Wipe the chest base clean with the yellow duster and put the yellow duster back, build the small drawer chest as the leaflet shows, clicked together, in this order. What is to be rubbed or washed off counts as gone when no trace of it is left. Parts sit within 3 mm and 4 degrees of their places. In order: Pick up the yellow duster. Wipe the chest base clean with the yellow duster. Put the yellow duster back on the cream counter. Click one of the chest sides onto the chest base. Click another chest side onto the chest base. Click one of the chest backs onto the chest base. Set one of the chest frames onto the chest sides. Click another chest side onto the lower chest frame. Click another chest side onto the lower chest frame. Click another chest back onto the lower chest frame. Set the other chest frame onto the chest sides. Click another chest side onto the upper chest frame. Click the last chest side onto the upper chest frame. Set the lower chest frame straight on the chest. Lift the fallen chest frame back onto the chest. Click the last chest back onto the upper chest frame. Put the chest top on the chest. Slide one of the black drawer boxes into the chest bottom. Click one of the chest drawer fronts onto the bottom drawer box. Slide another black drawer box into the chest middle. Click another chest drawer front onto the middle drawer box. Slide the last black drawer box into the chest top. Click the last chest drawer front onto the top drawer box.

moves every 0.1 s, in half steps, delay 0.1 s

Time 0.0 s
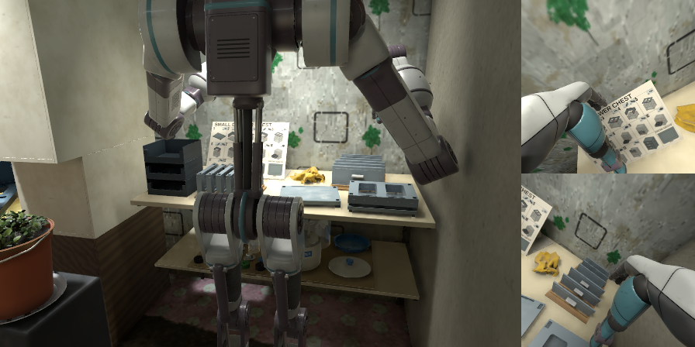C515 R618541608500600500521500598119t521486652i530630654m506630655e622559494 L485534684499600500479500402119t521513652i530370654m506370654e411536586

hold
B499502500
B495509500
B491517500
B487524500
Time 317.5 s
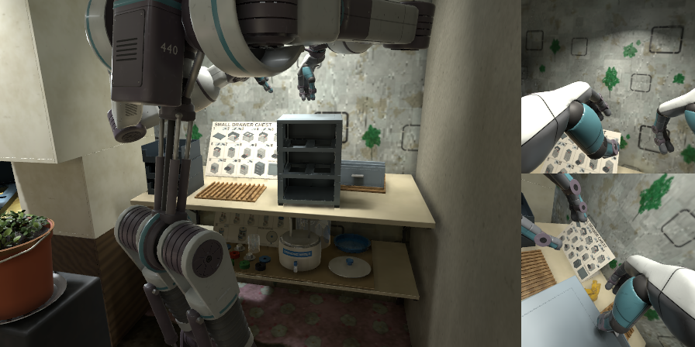C515 R551519623510599494475508596056t521519653i530596654m506596654e599470498 L508506626557560556527550418056t522480653i530404655m506404654e378537575

B498513533
B497518546
L491500504 B496522557
B495526566
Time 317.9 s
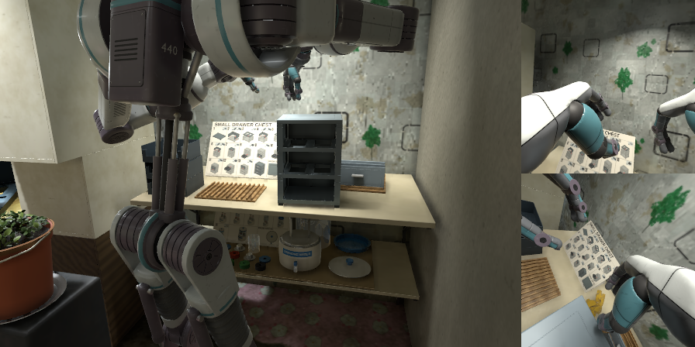C515 R527520635510599495465508593056t521519653i530596654m506596654e586470518 L484506633550561561536550421056t522480653i530404655m506404654e357537567

R496500499500500500500 B495528572
B495529576
B494530578
B494529577
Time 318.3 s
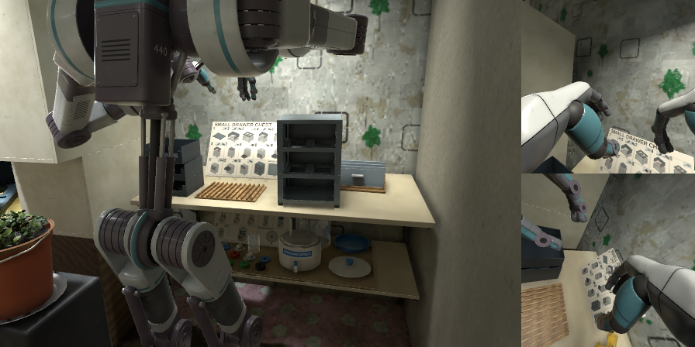C515 R475520650511599497446508584056t521519653i530596654m506596654e557470549 L433506639537561571552550430056t522480653i530404655m506404654e323537546

R500498498 B495528574
B496526568
B496523559
B496519549
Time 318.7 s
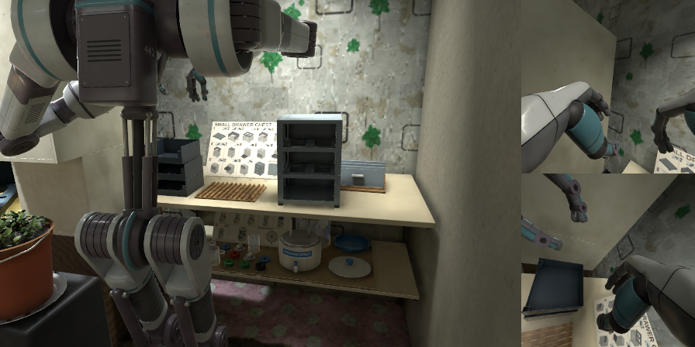C515 R422519653512599500429508570056t521519653i530596654m506596654e525470571 L383506633521560577565549443056t522480653i530404655m506404654e297537521

B498514537
B499509524
B500504511
hold
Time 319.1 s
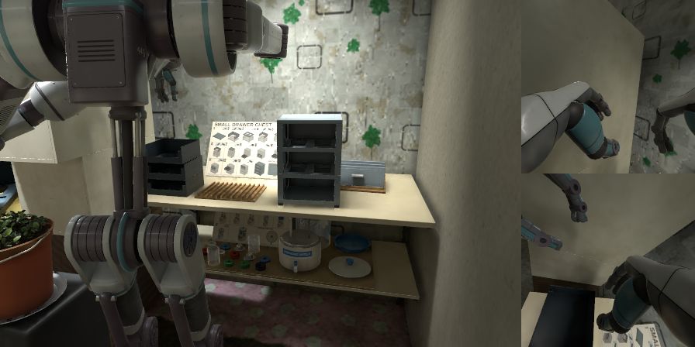C515 R398519651512599501423508563056t521519653i530596654m506596654e512470578 L361506627514560579571550450056t522480653i530404655m506404654e288537510

hold
hold
hold
hold
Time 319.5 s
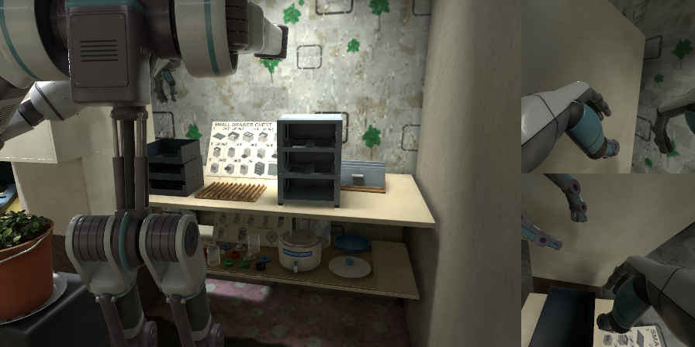C515 R399520651511599501423508563056t521519653i530596654m506596654e512470578 L363506628513560579571550450056t522480653i530404655m506404654e289537511

hold
hold
hold
hold
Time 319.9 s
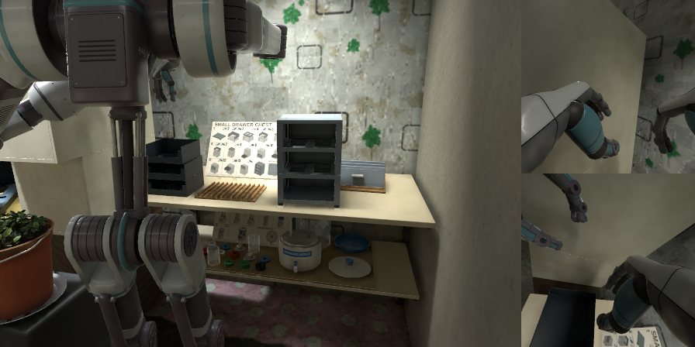C515 R398520651511599501423508563056t521519653i530596654m506596654e512470578 L362506628513560579571550450056t522480653i530404655m506404654e288537511

Re496530499
Re490564500
Re484582499
Re480582496
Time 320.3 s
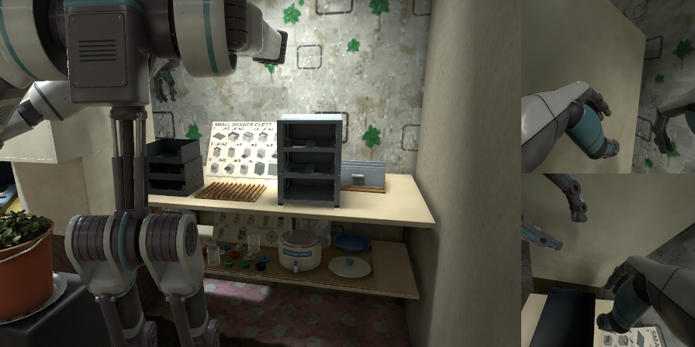C515 R398520651511599501423508563056t521519653i530596654m506596654e510481578 L362506627513561578571550450056t522480653i530404655m506404654e288537510

Re475578493
Re469578492
R500502500e463578491
Re459576488
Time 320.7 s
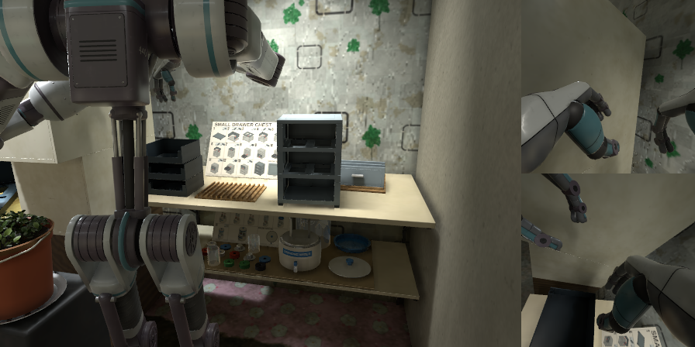C515 R399519651510599501423508563056t521519653i530596654m506596654e505498576 L362506628513561579571550450056t522480653i530404655m506404654e288537511

R500500500e454570487
Re450568484
Re444564483
Re440562483
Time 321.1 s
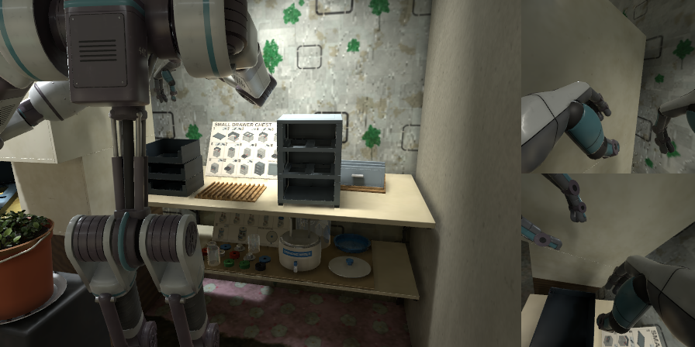C515 R399519651510599501423507563056t521519653i530596654m506596654e494512573 L362506628513561579571550450056t522480653i530404655m506404654e288537511

R498500500e437556480
Re433552479
Re431546479
R500502500e433540479
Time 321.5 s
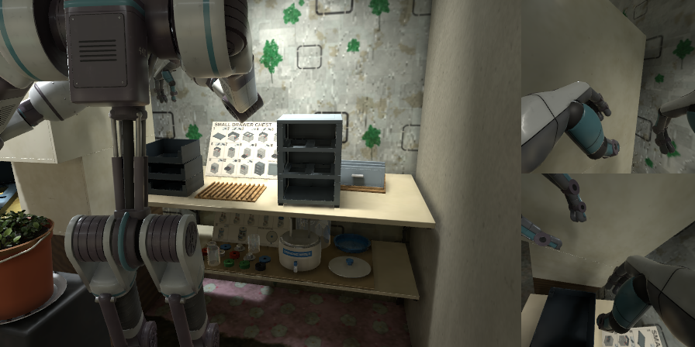C515 R399519651510599501423507563056t521519653i530596654m506596654e481524568 L362506628513560579571550450056t522480653i530404655m506404654e288537511

Re456524486
hold
hold
hold
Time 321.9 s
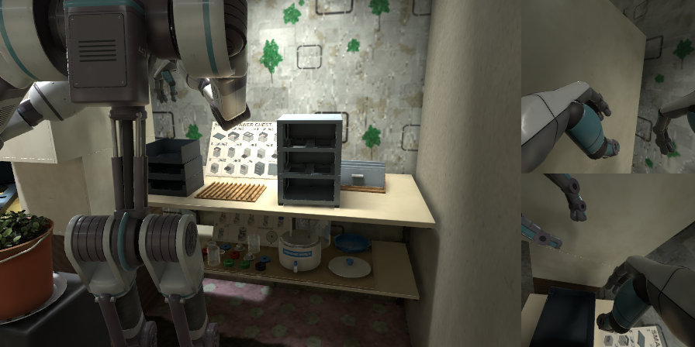C515 R399520651511599501423508563056t521519653i530596654m506596654e476527566 L362506628513560579571550450056t522480653i530404655m506404654e288537511

R506510491502498500500t500502500i500498500m500498500e527508497
R516524479506494503500t500506500i500495500m500495500e561518491
R534546462508484510500t500509500i500492500m500491500e606536477
R547562444513476517500t500511500i500490500m500489500e638548461
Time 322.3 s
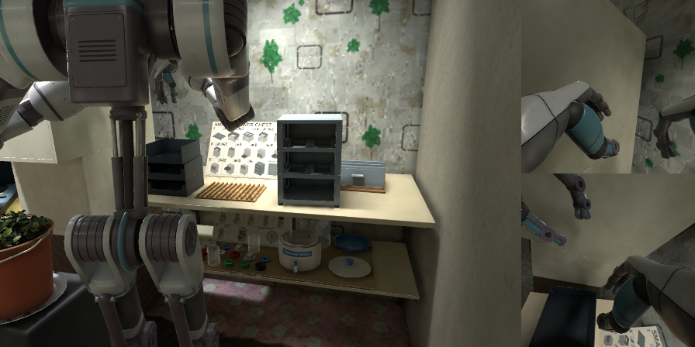C515 R400523648510599504421505561050t521523653i530593654m506593654e487530565 L361507628513560578571550450056t522480653i530404655m506404654e288537510

R561582426516468521500t500499500i500501500m499500500e642580427
R565592417517462528500t501508499i500495499m500498499e625602398
R561596416517460530500t500499500i500499500m500498500e606604384
R555590425513464527500t500503500i500496500e587586386
